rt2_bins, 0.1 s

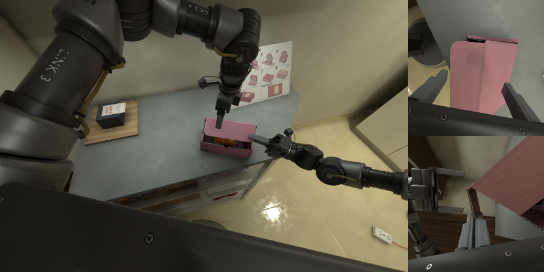R 490 -98 173, 19 98 6, 28 0 -96, 2. L 526 25 227, -2 6 -100, 99 -13 -3, 95. Base. Head 11 54. Camera 121 14 652, 57 12 -81, 20 -98 0

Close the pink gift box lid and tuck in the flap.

0 129 128 124 128 110 128 255 130 115 123 125 132 137 35 128 128 128 128 128
